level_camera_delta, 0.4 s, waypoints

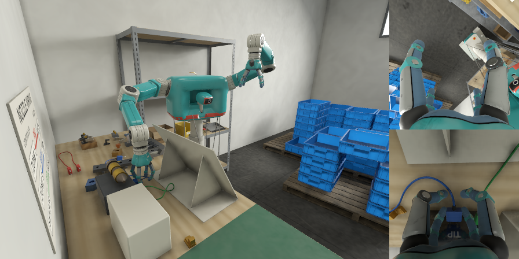R -233 462 733, 0 100 0, -11 0 -99, 39, tips 0 -25 123, 25 0 123, 0 28 124, -28 0 124. L 307 77 1026, 0 100 0, -92 0 -38, 126, tips 0 73 123, 73 0 123, 0 -73 123, -73 0 123. Base. Camera 510, 0 30 95, 100 1 0

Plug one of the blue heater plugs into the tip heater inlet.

R483501490493501510485t500500500i500500500m500464479r536500479 L500500500 B500500500
